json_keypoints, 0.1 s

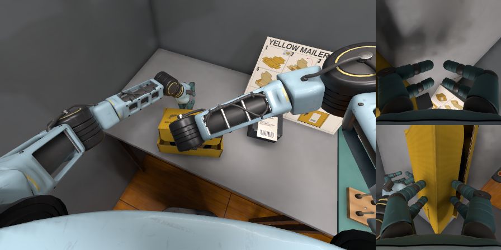R 407 27 941, 50 0 -87, -87 0 -50, 46, tips 19 -31 131, 19 32 131, -19 31 131, -19 -31 131. L 628 42 852, 42 -38 -83, 89 0 45, 14, tips 19 15 109, 19 -15 109, -19 -15 109, -19 15 109. Base. Head 6 59. Camera 121 7 1467, 51 5 -86, 10 -99 0
{"right": {"points": [347.5, 26.7, 1045.5, 435.7, 26.8, 957.7, 378.2, 26.6, 924.9], "thumb": [18.6, -30.8, 131.3], "index": [18.6, 31.6, 131.2], "middle": [-18.6, 31.4, 130.9], "ring": [-18.6, -30.8, 131.5]}, "left": {"points": [578.4, 87.6, 951.1, 643.6, 42.4, 859.5, 613.0, 42.5, 844.0], "thumb": [18.6, 15.3, 109.0], "index": [18.6, -15.2, 109.0], "middle": [-18.6, -15.3, 109.1], "ring": [-18.6, 15.3, 109.2]}, "base": [0.0, 0.0, 0.000], "head": [0.100, 1.030]}

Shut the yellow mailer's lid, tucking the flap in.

{"right": {"points": [353.8, 25.9, 1028.1, 430.3, 26.5, 930.0, 369.4, 26.4, 904.6], "index": [18.6, 31.5, 131.4], "middle": [-18.6, 31.2, 131.8], "ring": [-18.6, -30.9, 131.4]}, "left": {"points": [578.6, 87.7, 950.8, 643.8, 42.4, 859.1, 613.2, 42.5, 843.7], "thumb": [18.6, 15.4, 109.1], "index": [18.6, -15.5, 109.2], "middle": [-18.6, -15.8, 109.1], "ring": [-18.6, 15.2, 109.3]}, "head": [0.103, 1.029]}
